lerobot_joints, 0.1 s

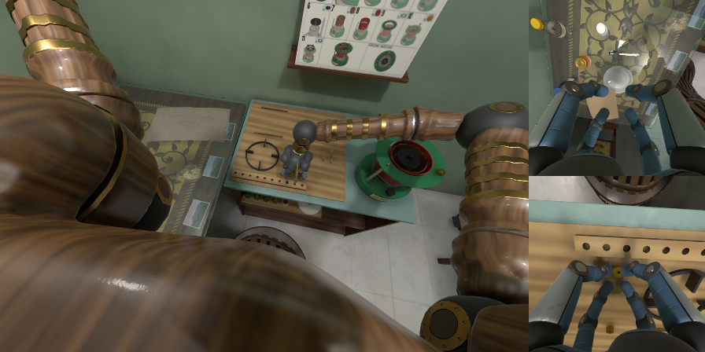R joints 19 84 -116 114 73 -69 42, 489 40 808, 0 0 -100, 53 85 0, 28, tips 0 -24 179, 24 0 179, 0 24 179, -24 0 179. L joints 42 110 78 116 -112 -91 -2, -8 731 1211, 0 1 -100, 93 -37 0, 50, tips 0 35 179, 35 0 178, 0 -34 179, -35 0 179. Torso joints 334. Base. Camera 92 26 1556, 39 16 -91, 37 -93 0
{"right_j1.pos": 18.5, "right_j2.pos": 84.3, "right_j3.pos": -115.8, "right_j4.pos": 114.1, "right_j5.pos": 73.1, "right_j6.pos": -68.9, "right_j7.pos": 42.0, "right_grip.pos": 15, "right_thumb_x.pos": 0.0, "right_thumb_y.pos": -24.1, "right_thumb_z.pos": 178.6, "right_index_x.pos": 23.7, "right_index_y.pos": 0.0, "right_index_z.pos": 179.3, "right_middle_x.pos": -0.3, "right_middle_y.pos": 24.0, "right_middle_z.pos": 179.3, "right_ring_x.pos": -23.6, "right_ring_y.pos": -0.3, "right_ring_z.pos": 179.0, "left_j1.pos": 42.2, "left_j2.pos": 109.5, "left_j3.pos": 78.3, "left_j4.pos": 115.9, "left_j5.pos": -112.1, "left_j6.pos": -91.4, "left_j7.pos": -2.3, "left_grip.pos": 26, "left_thumb_x.pos": 0.0, "left_thumb_y.pos": 35.2, "left_thumb_z.pos": 178.7, "left_index_x.pos": 34.6, "left_index_y.pos": 0.0, "left_index_z.pos": 178.5, "left_middle_x.pos": 0.3, "left_middle_y.pos": -34.4, "left_middle_z.pos": 178.9, "left_ring_x.pos": -35.0, "left_ring_y.pos": 0.1, "left_ring_z.pos": 178.6, "t1.pos": 333.8, "forward.pos": 0.0, "left.pos": 0.0, "turn_left.pos": 0.0}

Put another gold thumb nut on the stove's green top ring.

{"right_j1.pos": 18.4, "right_j2.pos": 84.0, "right_j3.pos": -115.9, "right_j4.pos": 113.9, "right_j5.pos": 72.8, "right_j6.pos": -68.9, "right_j7.pos": 42.1, "right_grip.pos": 15, "right_thumb_x.pos": 0.0, "right_thumb_y.pos": -25.6, "right_thumb_z.pos": 179.0, "right_index_x.pos": 24.4, "right_index_y.pos": 0.1, "right_index_z.pos": 179.3, "right_middle_x.pos": -0.2, "right_middle_y.pos": 25.5, "right_middle_z.pos": 179.3, "right_ring_x.pos": -25.1, "right_ring_y.pos": -0.3, "right_ring_z.pos": 179.0, "left_j1.pos": 42.2, "left_j2.pos": 109.5, "left_j3.pos": 78.3, "left_j4.pos": 115.9, "left_j5.pos": -112.1, "left_j6.pos": -91.4, "left_j7.pos": -2.3, "left_grip.pos": 26, "left_thumb_x.pos": 0.0, "left_thumb_y.pos": 35.2, "left_thumb_z.pos": 178.7, "left_index_x.pos": 34.9, "left_index_y.pos": 0.0, "left_index_z.pos": 178.6, "left_middle_x.pos": 0.3, "left_middle_y.pos": -34.6, "left_middle_z.pos": 179.0, "left_ring_x.pos": -34.4, "left_ring_y.pos": 0.6, "left_ring_z.pos": 179.1, "t1.pos": 333.7, "forward.pos": 0.0, "left.pos": -0.1, "turn_left.pos": 0.0}
